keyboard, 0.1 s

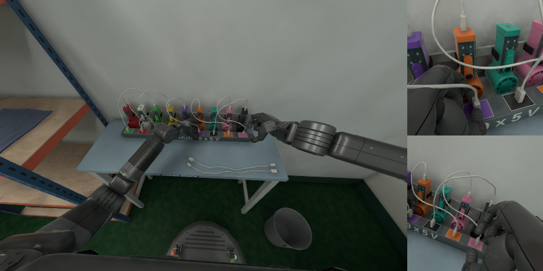R 177 391 354, -36 90 25, 5 -24 97, 13, tips 18 27 107, 18 66 108, 6 43 74, -10 40 66, -21 39 60. L -25 537 486, 61 78 9, -3 14 -99, 4, tips 18 -34 106, 18 -60 108, 7 -45 62, -10 -43 55, -22 -42 50. Base. Camera 580, 0 76 65, 100 0 0

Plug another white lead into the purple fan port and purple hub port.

L> d1 r1 x4
